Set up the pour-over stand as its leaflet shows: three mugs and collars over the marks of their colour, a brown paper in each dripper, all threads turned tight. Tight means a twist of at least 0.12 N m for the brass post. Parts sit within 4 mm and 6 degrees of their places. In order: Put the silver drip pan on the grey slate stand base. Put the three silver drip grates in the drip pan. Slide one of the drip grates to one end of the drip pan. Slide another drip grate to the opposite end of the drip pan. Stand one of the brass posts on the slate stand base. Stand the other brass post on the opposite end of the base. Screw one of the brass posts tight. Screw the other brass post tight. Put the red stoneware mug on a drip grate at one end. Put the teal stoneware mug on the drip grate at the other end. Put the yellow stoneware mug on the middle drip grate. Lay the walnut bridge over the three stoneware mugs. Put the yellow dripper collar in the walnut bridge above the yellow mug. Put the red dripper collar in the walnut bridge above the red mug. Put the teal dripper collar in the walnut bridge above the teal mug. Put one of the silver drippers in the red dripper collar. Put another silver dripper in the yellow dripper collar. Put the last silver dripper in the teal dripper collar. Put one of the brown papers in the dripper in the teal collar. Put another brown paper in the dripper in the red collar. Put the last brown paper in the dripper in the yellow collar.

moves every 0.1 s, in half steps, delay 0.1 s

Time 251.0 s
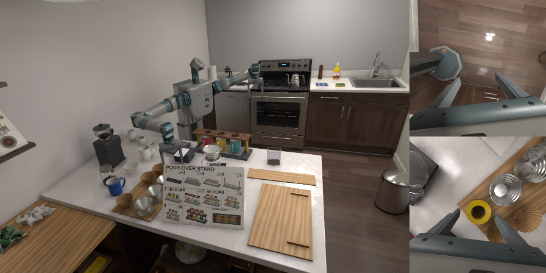C526 R428703573500600500405500468104e368640635 L600666775500600500600500492104e608625856

hold
hold
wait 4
R502496504
hold
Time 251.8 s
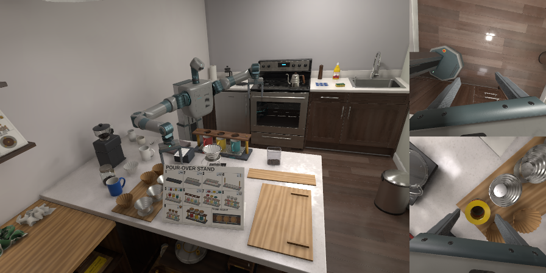C526 R427703573500600500406500467104e369640634 L600666775500600500600500492104e608625856

hold
hold
R500498504
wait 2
R498514502500502500500
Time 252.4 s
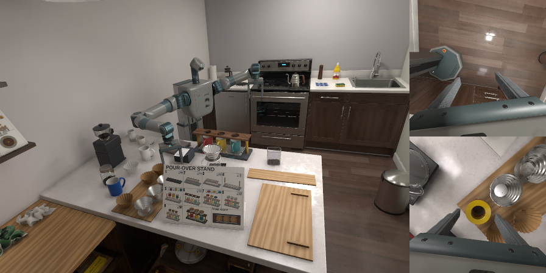C526 R428703573500600500406500467104e368640634 L600666775500600500600500492104e608625856

R498528502
R498534502
R498530502
R498520502
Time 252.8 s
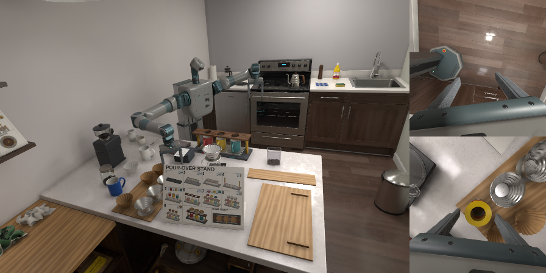C526 R428708573500600500405500468104e368641635 L600666775500600500600500492104e608625856

R498512502
R500506502
hold
hold
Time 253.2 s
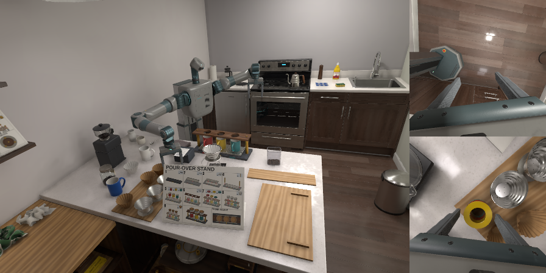C526 R428709573500600500405500468104e368641635 L600666775500600500600500492104e608625856

hold
R500498504500500500460
R500498504500500500460
R498498504500500500460
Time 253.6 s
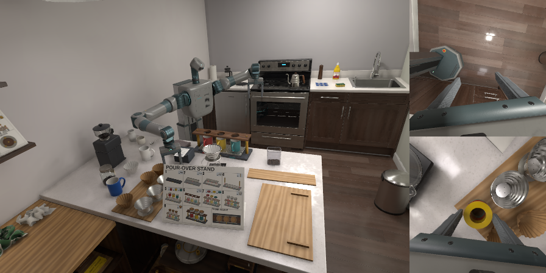C526 R428710573500600500405500468083e368641635 L600666775500600500600500492104e608625856

R498496502500500500490
R498480502500500500490e504490496 Le502502498
R500450502500500500490
R509418509
R524396524
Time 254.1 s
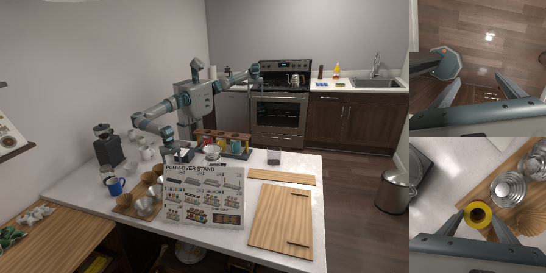C526 R427706573500600500405500468083e368640635 L600666775500600500600500492104e608625856

R547396543
R572412563
R591428578
R602440587e542478477
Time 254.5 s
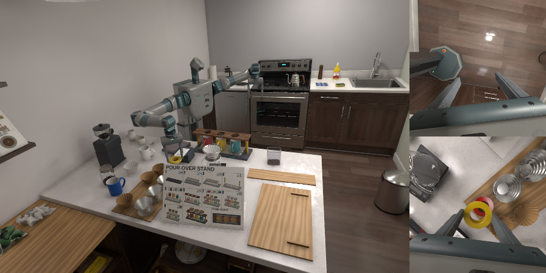C526 R435691579500600499405500468083e371637633 L600666775500600500600500492104e608625856

R604444591e550474473
R606446593
R606450593
R606454593
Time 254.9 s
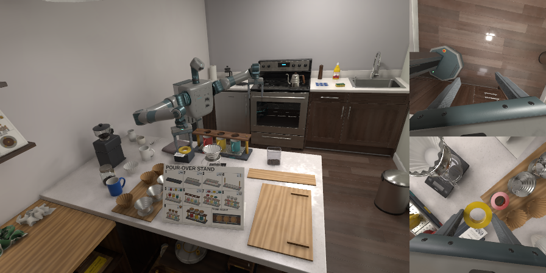C526 R454682595500600499405500468083e378633629 L600666775500600500600500492104e608625856

R608460594
R610466596
R610470596e588468470
R610476598e592466472
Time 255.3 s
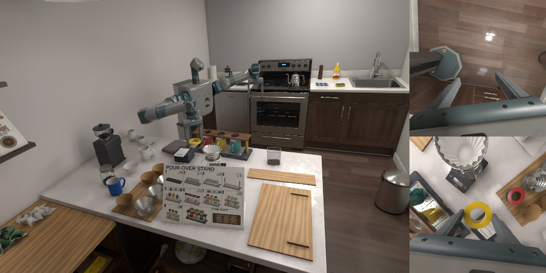C526 R469677607500600500405500468083e390629624 L600666775500600500600500492104e608625856

R610484598
R612490598
R612496598
R612498598
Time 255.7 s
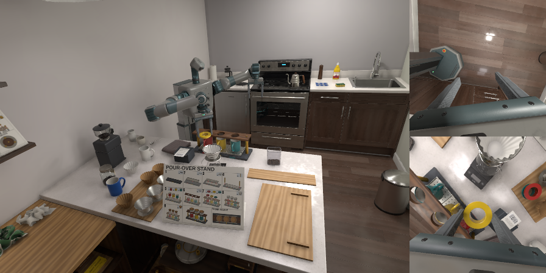C526 R489674624500600500405500468083e406625620 L600666776500600500600500492104e608625856

R610500596e621478488
R606502591e623476494
R589508578
R564516558
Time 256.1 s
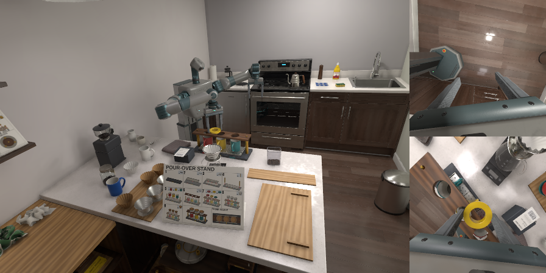C526 R504675637500600500405500468083e425621619 L601666776500600500600500492104e608625856

R536520536
R515520517
R504514506
R498508502
